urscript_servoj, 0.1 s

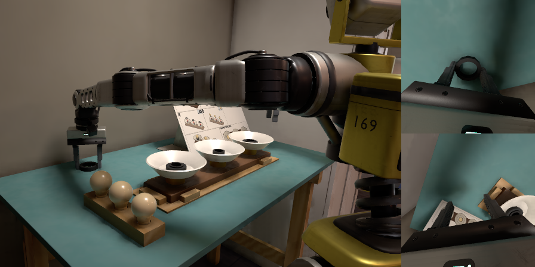R joints 83 16 -65 48 69 -102 133, 598 -166 141, 0 0 -100, -97 25 0, 70. L joints 78 50 -92 31 -84 78 -21, 514 543 13, 0 0 -100, 4 100 0, 54. Torso joints 332. Base. Camera -433 510 367, 91 -33 -25, -32 -94 6
servoj([1.4472, 0.2706, -1.1422, 0.8310, 1.2098, -1.7761, 2.3175]) # right
rq_move(92) # right
servoj([1.3637, 0.8650, -1.6129, 0.5493, -1.4665, 1.3568, -0.3620]) # left
rq_move(129) # left
set_torso([0.332])
set_base([0.000, 0.000, 0.0000])

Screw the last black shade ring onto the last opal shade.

servoj([1.3648, 0.8681, -1.6133, 0.5536, -1.4669, 1.3574, -0.3602]) # left
rq_move(150) # left
set_base([0.000, 0.000, 0.0001])
